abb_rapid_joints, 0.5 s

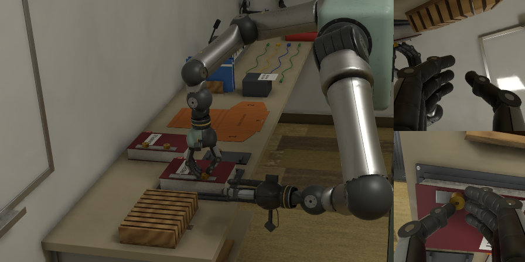R joints 79 14 -100 87 -77 -10 151, 495 -27 81, 0 0 -100, 98 20 0, 11, tips 0 -14 142, 23 17 146, 0 15 147, -23 15 146. L joints -23 52 -65 122 66 8 -92, 356 200 138, 98 -18 -7, 19 91 37, 15, tips 0 18 144, 23 -15 146, 0 -15 146, -23 -15 146. Torso joints 796. Base. Camera -31 1720 956, 27 -89 -38, -96 -27 -6
T_ROB_R: MoveAbsJ [78.9,13.8,-99.7,86.8,-76.8,-10.1,151.2], vmax, fine, tool0;
T_ROB_R: g_MoveTo 11.2;
T_ROB_R: Set_thumb [0.0,-14.1,142.4];
T_ROB_R: Set_index [23.0,16.5,146.4];
T_ROB_R: Set_middle [0.0,14.8,146.5];
T_ROB_R: Set_ring [-23.0,14.7,146.1];
T_ROB_L: MoveAbsJ [-22.5,51.9,-65.1,122.3,65.6,8.1,-91.9], vmax, fine, tool0;
T_ROB_L: g_MoveTo 15.0;
T_ROB_L: Set_thumb [0.0,17.5,144.4];
T_ROB_L: Set_index [23.0,-15.0,146.0];
T_ROB_L: Set_middle [0.0,-15.2,146.3];
T_ROB_L: Set_ring [-23.0,-15.3,146.3];
Set_torso [796.0];
Set_base [0.0,0.0,0.0];

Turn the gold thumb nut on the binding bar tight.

T_ROB_R: MoveAbsJ [76.8,14.2,-97.6,86.8,-77.6,-12.1,164.3], vmax, fine, tool0;
T_ROB_R: g_MoveTo 31.5;
T_ROB_R: Set_thumb [0.0,-28.3,146.0];
T_ROB_R: Set_index [23.0,21.4,146.4];
T_ROB_R: Set_middle [0.0,21.0,146.5];
T_ROB_R: Set_ring [-23.0,21.3,147.1];
T_ROB_L: MoveAbsJ [-22.5,51.9,-65.1,122.4,65.6,8.1,-91.9], vmax, fine, tool0;
T_ROB_L: g_MoveTo 14.9;
T_ROB_L: Set_thumb [0.0,17.6,144.2];
T_ROB_L: Set_index [23.0,-15.8,146.1];
T_ROB_L: Set_middle [0.0,-15.1,146.2];
T_ROB_L: Set_ring [-23.0,-15.5,145.9];
Set_base [0.2,0.0,0.0];
